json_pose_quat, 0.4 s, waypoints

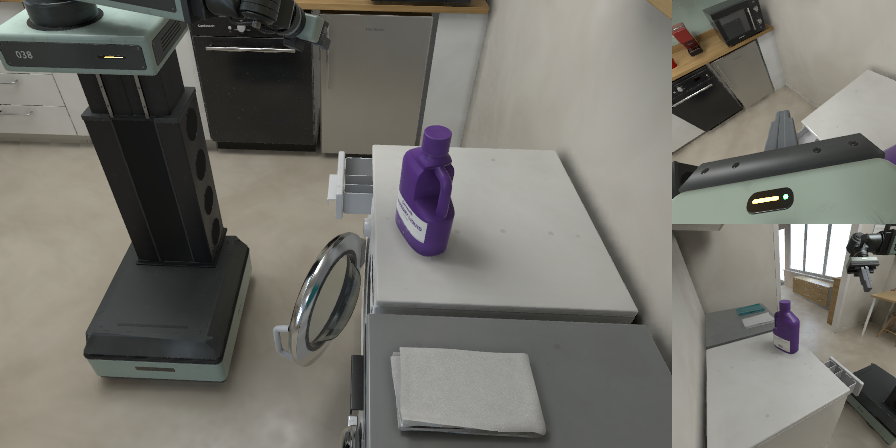R 62 592 1217, -72 39 -58, 48 88 0, 0. Camera 1145 663 1656, -73 -3 -68, -4 100 1
{"arm": {"position": [0.062, 0.592, 1.217], "rotation": [0.446, -0.218, -0.860, -0.116], "gripper": 0.000}}

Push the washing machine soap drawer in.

{"arm": {"position": [0.062, 0.592, 1.116]}}
